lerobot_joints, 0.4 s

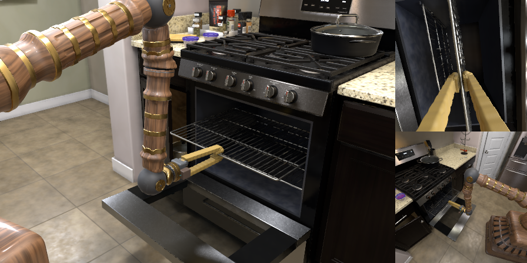R joints 6 72 117 11 -97 -88, 955 -167 535, 95 -30 -5, 5 -1 100, 6. Camera -202 -693 1196, 81 43 -41, 47 -88 0
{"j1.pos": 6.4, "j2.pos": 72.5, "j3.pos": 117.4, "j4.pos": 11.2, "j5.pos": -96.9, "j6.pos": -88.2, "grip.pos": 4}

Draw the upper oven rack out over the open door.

{"j1.pos": 5.4, "j2.pos": 72.9, "j3.pos": 122.3, "j4.pos": 12.4, "j5.pos": -101.8, "j6.pos": -87.1, "grip.pos": 0}
